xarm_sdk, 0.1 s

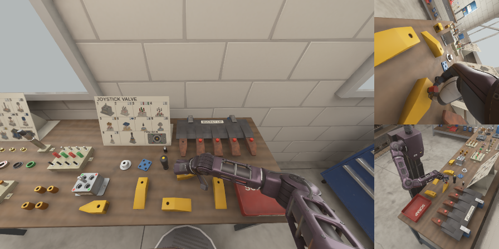R 376 110 59, 33 9 -94, -26 97 0, 5, tips 13 27 104, 13 52 105, 5 38 52, -9 36 47, -18 35 43. Base. Camera 130 18 652, 68 17 -71, 25 -97 0
arm.set_servo_cartesian([375.7, 110.0, 58.9, 179.9, 19.8, -165.0])
arm.set_gripper_position(52)
arm.move_thumb(12.7, 27.3, 104.2)
arm.move_index(12.9, 51.8, 105.1)
arm.move_middle(5.3, 37.7, 52.3)
arm.move_ring(-8.5, 36.5, 46.5)
arm.move_little(-18.1, 34.9, 42.6)
base.move(0.0, 0.0, 0.0)

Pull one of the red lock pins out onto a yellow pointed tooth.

arm.set_servo_cartesian([376.1, 110.0, 54.5, 179.9, 19.9, -164.9])
arm.set_gripper_position(28)
arm.move_thumb(12.7, 27.7, 104.2)
arm.move_index(12.9, 51.3, 105.1)
arm.move_middle(5.3, 37.3, 52.9)
arm.move_ring(-8.6, 36.7, 46.4)
arm.move_little(-17.6, 34.4, 43.1)
base.move(-0.1, 0.0, 0.0)
